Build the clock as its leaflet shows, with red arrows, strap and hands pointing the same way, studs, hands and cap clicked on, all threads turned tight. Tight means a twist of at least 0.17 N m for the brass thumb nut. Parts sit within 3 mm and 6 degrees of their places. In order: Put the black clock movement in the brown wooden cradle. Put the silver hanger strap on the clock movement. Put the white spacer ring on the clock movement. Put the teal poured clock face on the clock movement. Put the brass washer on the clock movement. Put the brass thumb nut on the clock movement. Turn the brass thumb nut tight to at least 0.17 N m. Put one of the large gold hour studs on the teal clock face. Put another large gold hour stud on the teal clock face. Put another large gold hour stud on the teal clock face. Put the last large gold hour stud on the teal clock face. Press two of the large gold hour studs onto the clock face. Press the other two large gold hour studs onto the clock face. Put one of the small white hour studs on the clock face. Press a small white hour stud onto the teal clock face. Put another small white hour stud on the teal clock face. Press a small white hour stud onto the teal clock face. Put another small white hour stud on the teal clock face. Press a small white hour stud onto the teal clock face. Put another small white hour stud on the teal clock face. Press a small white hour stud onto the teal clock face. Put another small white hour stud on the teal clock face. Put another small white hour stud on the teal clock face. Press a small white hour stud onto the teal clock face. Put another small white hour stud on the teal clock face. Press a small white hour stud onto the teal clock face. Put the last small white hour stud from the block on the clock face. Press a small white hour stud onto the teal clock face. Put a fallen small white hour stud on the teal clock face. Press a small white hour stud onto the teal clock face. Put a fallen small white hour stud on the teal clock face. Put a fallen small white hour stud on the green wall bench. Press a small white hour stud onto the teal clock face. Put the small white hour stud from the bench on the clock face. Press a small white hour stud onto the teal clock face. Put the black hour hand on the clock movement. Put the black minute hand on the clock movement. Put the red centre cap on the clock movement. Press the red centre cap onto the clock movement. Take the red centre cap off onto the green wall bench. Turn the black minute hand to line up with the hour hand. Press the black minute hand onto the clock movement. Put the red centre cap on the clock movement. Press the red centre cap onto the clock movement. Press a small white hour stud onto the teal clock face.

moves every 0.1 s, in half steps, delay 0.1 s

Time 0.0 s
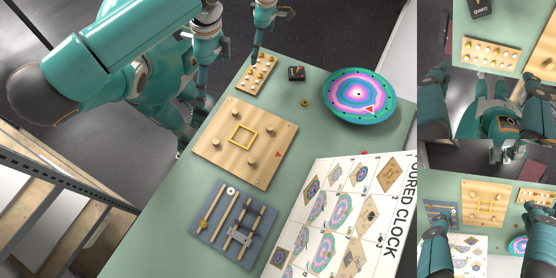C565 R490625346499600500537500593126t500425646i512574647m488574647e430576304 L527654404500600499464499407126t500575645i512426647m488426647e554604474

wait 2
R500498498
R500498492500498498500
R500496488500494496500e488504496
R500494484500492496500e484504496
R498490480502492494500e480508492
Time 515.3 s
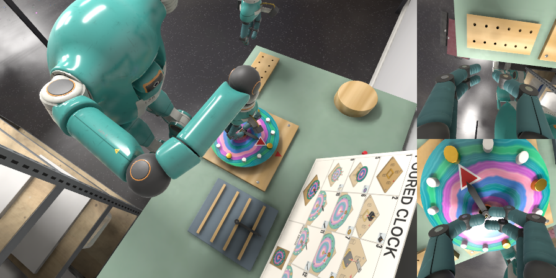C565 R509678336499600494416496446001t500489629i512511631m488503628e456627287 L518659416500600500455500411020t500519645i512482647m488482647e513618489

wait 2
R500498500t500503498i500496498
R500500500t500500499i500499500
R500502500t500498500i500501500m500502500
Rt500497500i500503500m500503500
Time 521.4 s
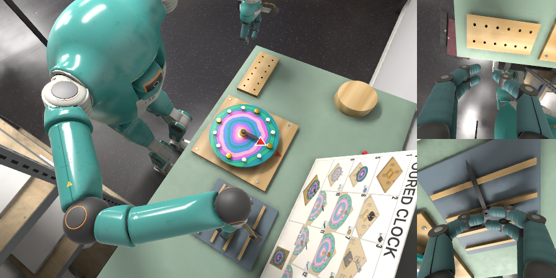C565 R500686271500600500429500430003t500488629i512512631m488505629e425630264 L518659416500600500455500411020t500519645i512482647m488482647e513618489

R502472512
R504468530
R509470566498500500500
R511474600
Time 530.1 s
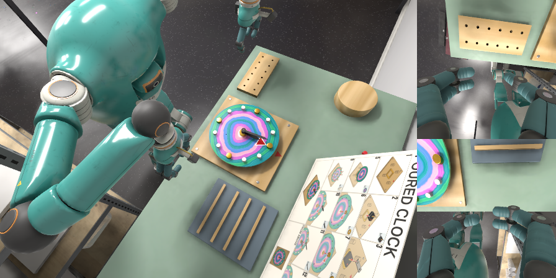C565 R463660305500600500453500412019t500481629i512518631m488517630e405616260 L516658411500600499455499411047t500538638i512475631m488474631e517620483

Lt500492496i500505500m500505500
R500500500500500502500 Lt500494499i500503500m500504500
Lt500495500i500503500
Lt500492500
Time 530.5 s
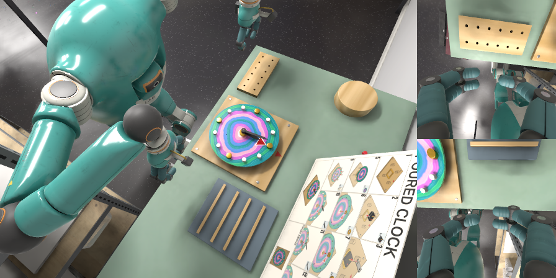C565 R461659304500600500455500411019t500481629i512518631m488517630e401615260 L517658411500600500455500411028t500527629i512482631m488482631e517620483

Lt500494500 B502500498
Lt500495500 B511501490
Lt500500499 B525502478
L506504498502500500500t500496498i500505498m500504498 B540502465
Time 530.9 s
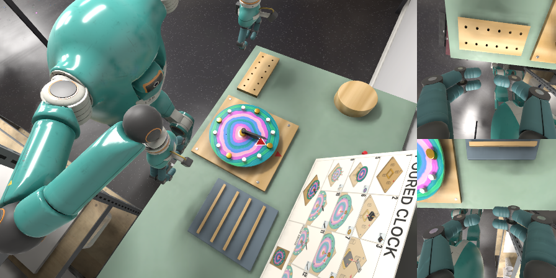C565 R460659303500600500454500411019t500481629i512518631m488517630e401615259 L517658410500600499454500411019t500520630i512484631m488484631e519620481

L508504496t500499500i500501500m500501500 B551501455
Lt500495498i500504498m500504498 B557501450
Lt500499501i500498501m500498501 B558501449
B553501453
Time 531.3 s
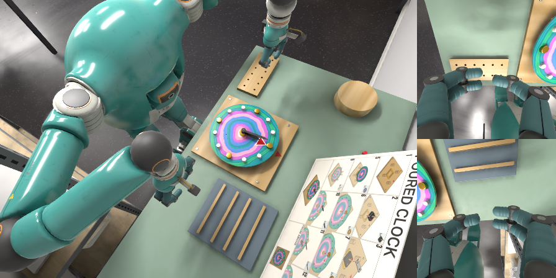C565 R467659287500600500443500418019t500481629i512518631m488517630e402615251 L537658386500600500443500418015t500518628i512486630m488486630e547620457

B544501460
B531501472
B516500485
hold
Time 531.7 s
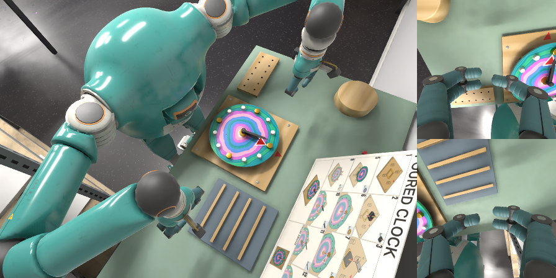C565 R470660270500600501433500425019t500481629i512518631m488517630e401615244 L552658360500600501434500425016t500517629i512484630m488484631e570620430

hold
hold
hold
hold
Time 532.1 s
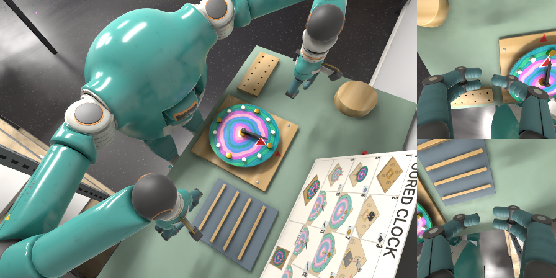C565 R469659270500600500433500426019t500481629i512518631m488517630e401615243 L551658359500600500433500426016t500517629i512484631m488484631e571620428

hold
hold
L522508488500498500500
L546518471500496500500
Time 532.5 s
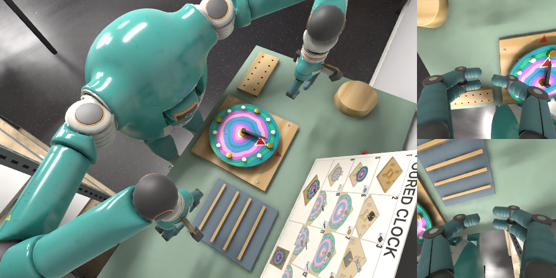C565 R469659270500600500433500426019t500481629i512518631m488517630e401615243 L552658359500600500433500426016t500517629i512484631m488484631e571620428

L573530455500494500500
L593538445500494500500
L601542440500492498500
L603542438500492498500
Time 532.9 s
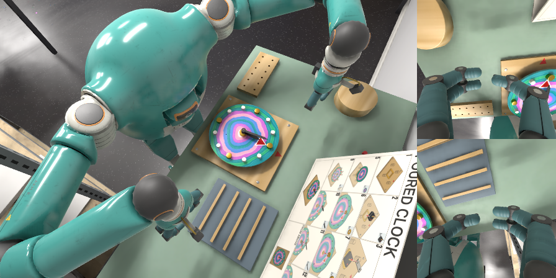C565 R470659270500600500433500426019t500481629i512518631m488517630e401615243 L566664350499600500436500423016t500517629i512484631m488484631e573625422

L603540438498492498500
L605542438498492498500
L605542436500492496500
L599540435500492496500
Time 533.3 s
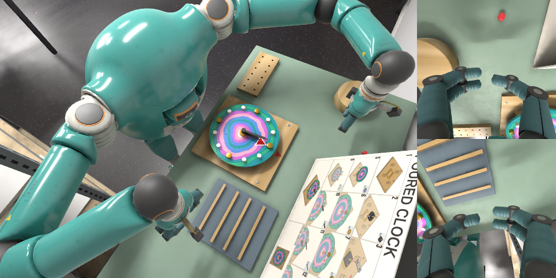C565 R470659270500600500433500426019t500481629i512518631m488517630e401615243 L588673337499600500441499419016t500517629i512484631m488484631e574631408

L575536427498492496500
L543534421498492496500
L517528436
L501520458500498498500
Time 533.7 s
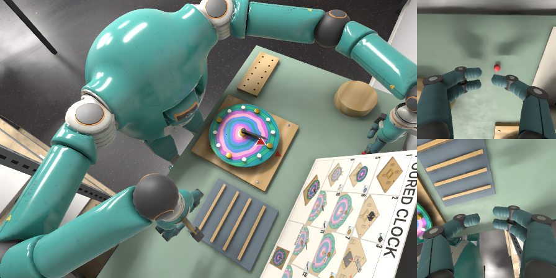C565 R470659270500600500433500426019t500481629i512518631m488517630e401615243 L604681322499600500446500416016t500517629i512484631m488484631e571634388

L498510480
L500502492
hold
hold
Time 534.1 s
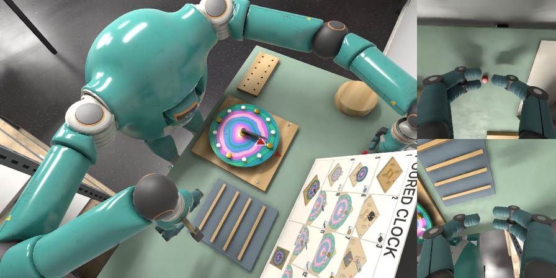C565 R470659270500600500433500426019t500481629i512518631m488517630e401615243 L604684316500600500447500415016t500517629i512484631m488484631e569635381

hold
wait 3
L498500502
hold
hold
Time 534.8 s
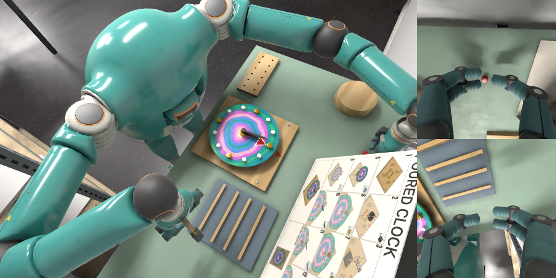C565 R470659270500600500433500426019t500481629i512518631m488517630e401615243 L604684317500600500447500415016t500517629i512484631m488484631e569635382

hold
L492502504
L484504510
L484504512
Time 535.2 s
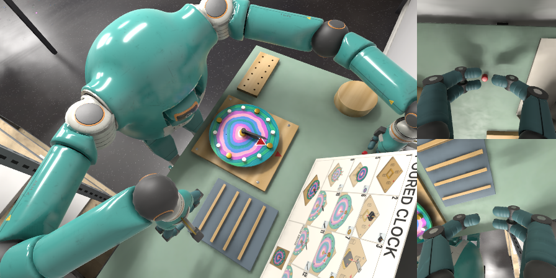C565 R470659270500600500433500426019t500481629i512518631m488517630e401615243 L603684317500600500447500415016t500517629i512484631m488484631e570635383

L488502510
hold
L498500502
hold
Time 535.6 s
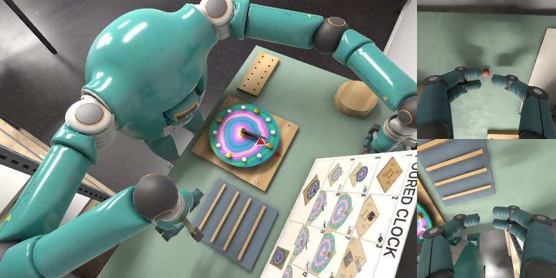C565 R470659270500600500433500426019t500481629i512518631m488517630e401615243 L601685319500600500447500415016t500517629i512484631m488484631e571636386

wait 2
L498514500
L498526500
L498530500
L500524500
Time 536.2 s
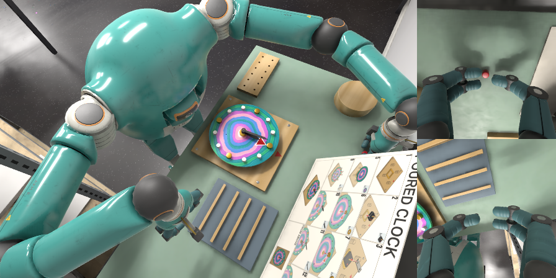C565 R470659270500600500433500426019t500481629i512518631m488517630e401615243 L601687319500600500447500415016t500517629i512484631m488484631e571637387

hold
L500508500
L500508500500500500500
hold
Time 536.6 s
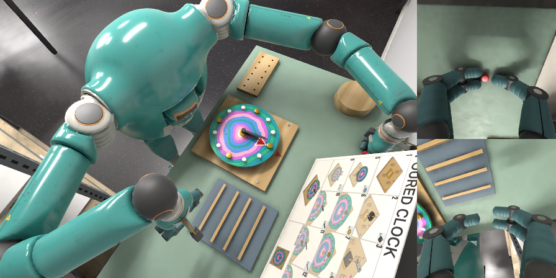C565 R469659270500600500433500426019t500481629i512518631m488517630e401615243 L601690319500600500447500415016t500517629i512484630m488484630e571638387

Lt500501501
hold
hold
L500504502i500499501
L500502500t500501502
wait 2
Lt500496500i500505500m500505500
hold
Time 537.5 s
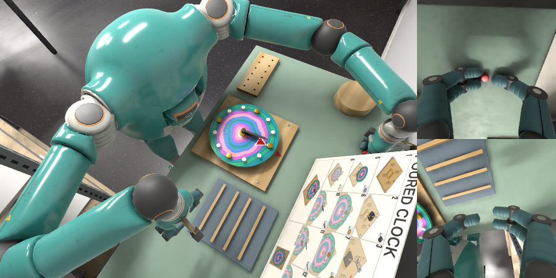C565 R469659270500600500433500426019t500481629i512518631m488517630e401615243 L601690319500600500447500415016t500516629i512484631m488484631e571638387

Lt500496500i500505500m500505500
Lt500497500i500505500m500505500
Lt500497500i500505500m500505500
Lt500502500i500500499m500505500
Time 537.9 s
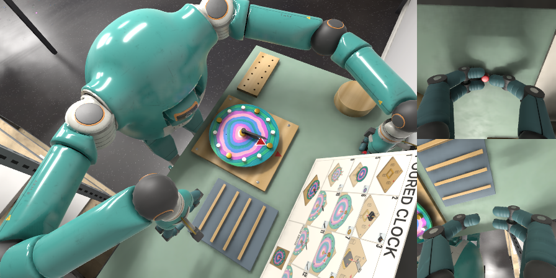C565 R469659270500600500433500426019t500481629i512518631m488517630e401615243 L601690319500600500447500415006t500512629i512489631m488490630e571638387

Li500499500m500505500
Lt500499499i500502499m500500499
Lt500496499i500504499m500500499
hold
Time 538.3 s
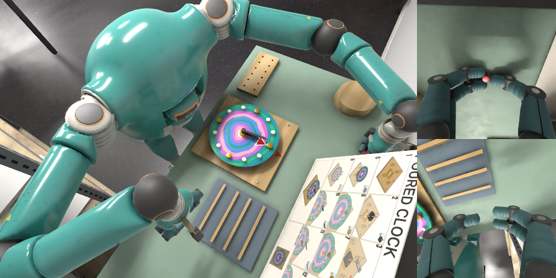C565 R470659270500600500433500426019t500481629i512518631m488517630e401615243 L601690319500600500447500415004t500513629i512490630m488494630e571638387

L500498502t500497499
L500488502m500502499
L500476506i500503499
L496464514
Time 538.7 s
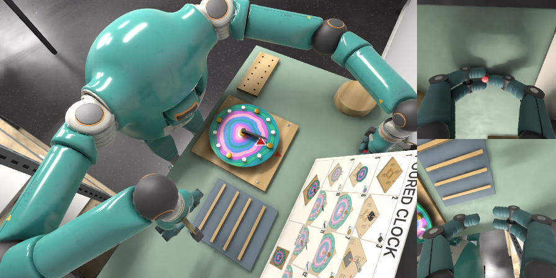C565 R470659270500600500433500426019t500481629i512518631m488517630e401615243 L600688319500600500447500415003t500512629i512491631m488493630e571638387

L487462538
L475464572
L457468591500498502500
L435468585
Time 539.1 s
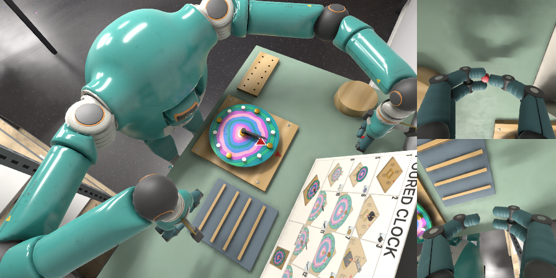C565 R470659270500600500433500426019t500481629i512518631m488517630e401615243 L597680330501600500447500415002t500512629i512491631m488494630e573635398

L413474557500500502500e501480576
L394480528
L384484506500500502500
L382486498
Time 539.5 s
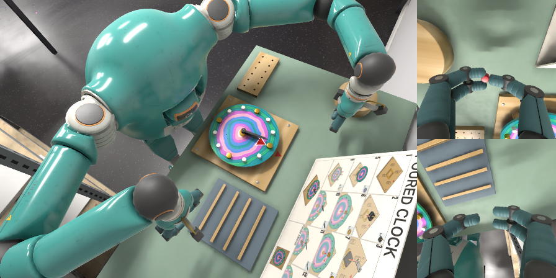C565 R469659270500600500433500426019t500481629i512518631m488517630e401616243 L577675341501600499447500415002t500512629i512491631m488494630e574631414

L380488496
L382488494500500504500
L382486494
L382486496e499482454
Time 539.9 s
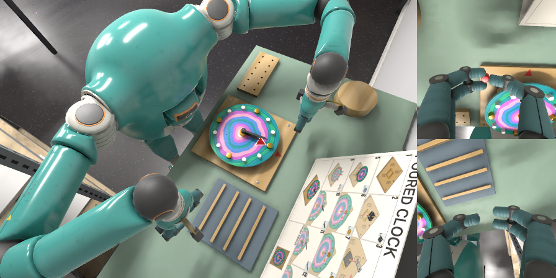C565 R470659270500600500433500426019t500481629i512518631m488517630e401616243 L552672340501600499447499415002t500512629i512491631m488494630e574631411

L384486496e497470446
L386486496t500497499i500504498m500501500e493474434
L388488496500500502500
L400488495
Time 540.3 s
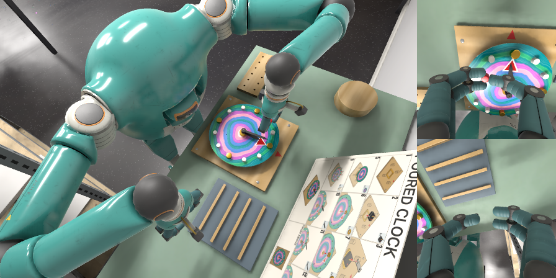C565 R470659270500600500433500426019t500481629i512518631m488517630e401616243 L526669339501600499447499415002t500511629i512491631m488494630e573626398

L422494497
L450502499
L474506500
hold
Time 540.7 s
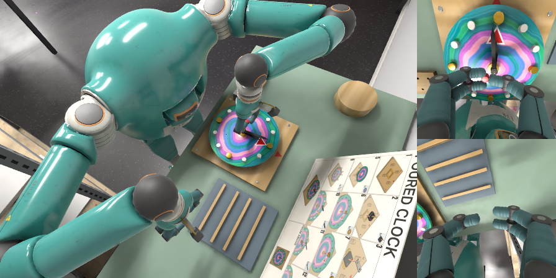C565 R469659270500600500433500426019t500481629i512518631m488517630e401615243 L512668338500600499447499415002t500511629i512491631m488494630e570625384

hold
hold
hold
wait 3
L498504492
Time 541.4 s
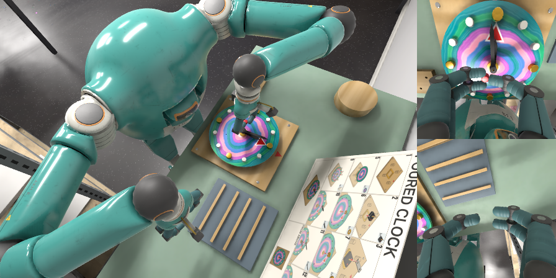C565 R470659270500600500433500426019t500481629i512518631m488517630e401615243 L511668338500600499447499415002t500511629i512491631m488494630e570625383

L496510484498500500500
L494512480
L496512482
L496510490
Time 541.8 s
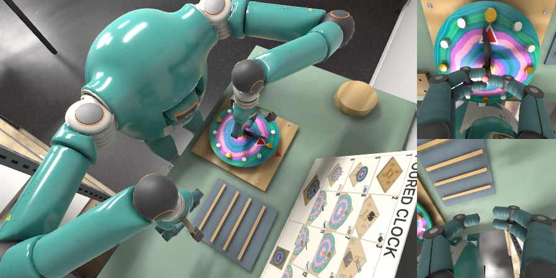C565 R470659270500600500433500426019t500481629i512518631m488517630e401615243 L510670335500600498447498415002t500511629i512491631m488494630e569626381

L498508498
L498506502
L496506502
L498508502
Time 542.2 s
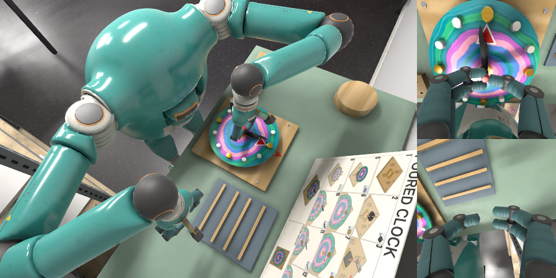C565 R470659270500600500433500426019t500481629i512518631m488517630e401615243 L510672334500600498447498415002t500511629i512491630m488494630e569627380

L500508500
L500504500
hold
hold
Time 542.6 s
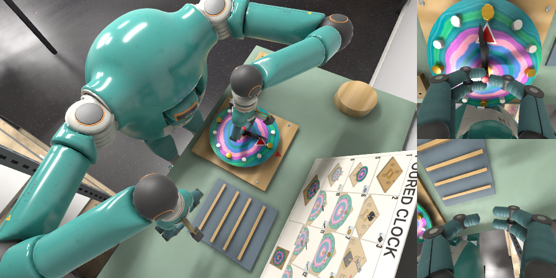C565 R470659270500600500433500426019t500481629i512518631m488517630e401615243 L510673335500600498447498415002t500511629i512491630m488494630e569628380

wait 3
Lt500499499i500502499
Lt500499500i500501500m500501500
Lt500502500i500498500m500498500
Lt500503500i500497500m500497500
Lt500504500i500496500m500495500
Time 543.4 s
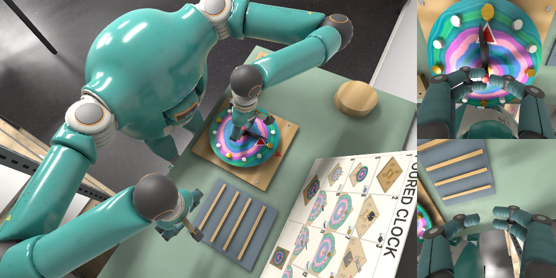C565 R470659270500600500433500426019t500481629i512518631m488517630e401615243 L510673335500600498447498415004t500512629i512490630m488493630e569628380

Lt500505500i500495500m500492500
Lt500502500i500495500m500492500
Li500497500m500495500
Lm500498501
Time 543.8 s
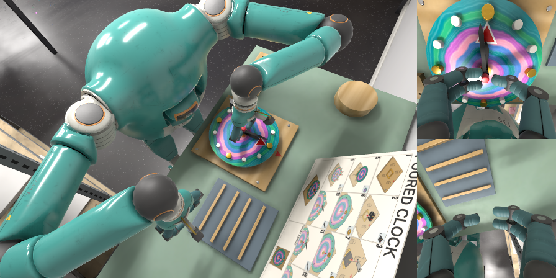C565 R470659270500600500433500426019t500481629i512518631m488517630e401615243 L510673335500600498447498415015t500517629i512485630m488485630e569628380

hold
L500492500
L500480500
L504476504
L510484512502500498500
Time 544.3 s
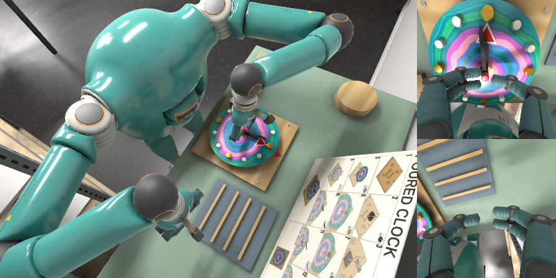C565 R470659270500600500433500426019t500481629i512518631m488517630e401615243 L510671335500600498447498415015t500516629i512484630m488484631e569627380

L512496518
L510506518502500500500
L508512512
L504518506502500500500
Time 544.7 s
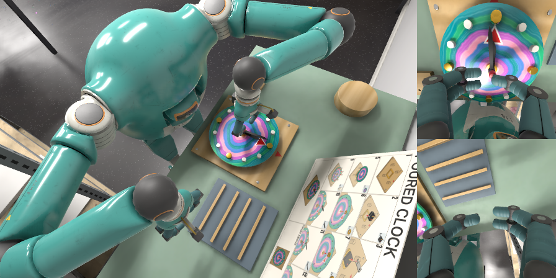C565 R470659270500600500433500426019t500481629i512518631m488517630e401615243 L512670338500600499447499415015t500516629i512484630m488484631e570626383

L500522502t500501501
L500528502
L502528504t500502505
L504524506t500503506
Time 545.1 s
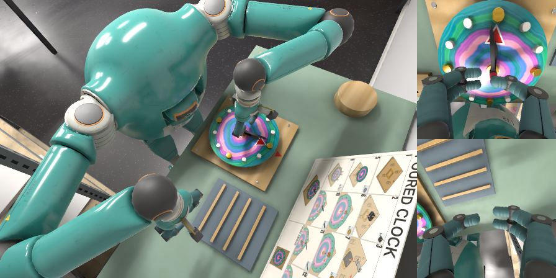C565 R469659270500600500433500426019t500481629i512518631m488517630e401615243 L512672338500600498447499415013t500514625i512484630m488484631e570628384

Lt500504509
Lt500505510
Lt500506510
L504524508t500507511
Lt500508511
Lt500508512
Lt500509512
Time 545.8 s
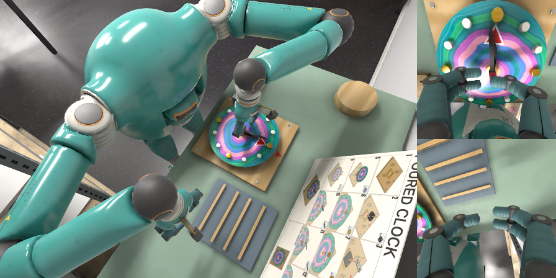C565 R469659270500600500433500426019t500481629i512518631m488517630e401615243 L512672337500600497447498415013t500514625i512484630m488484631e570628384

Lt500510513
L504530508
Lt500511513
Lt500512513
Lt500513513
hold
Lt500514513
L504534506t500514512
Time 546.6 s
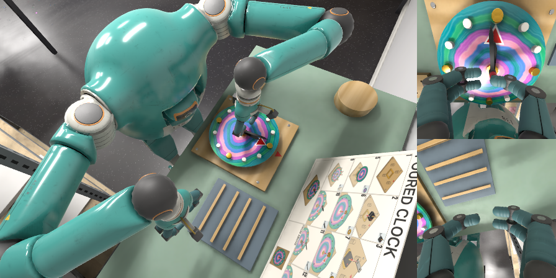C565 R469659270500600500433500426019t500481629i512518631m488517630e401615243 L512671338500600497447497415013t500514627i512484630m488484631e570627384

hold
L504524506t500527511i500490500m500490500
L504506506t500540510i500482503m500482502
L502482500t500549511i500479508m500479508
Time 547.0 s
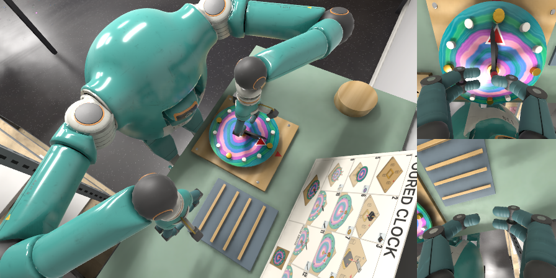C565 R469659270500600500433500426019t500481629i512518631m488517630e401615243 L512671338500600498447498415021t500518628i512480630m488480631e570627384

L500458490t500546507e494458490
L504440482t500508502e490432494
L508432474t500484499e488436492
L510444474t500477499e490460490
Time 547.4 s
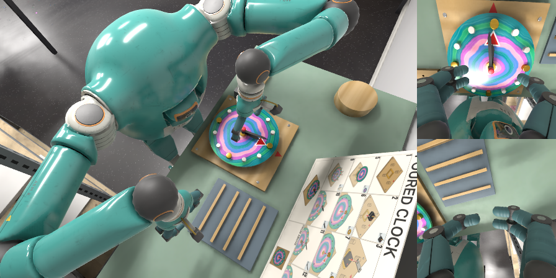C565 R469659270500600500433500426019t500481629i512518631m488517630e401616243 L513661336500600500447500415080t500559639i512462638m488462639e569619384

L508462478
L504480488
L502492496
hold
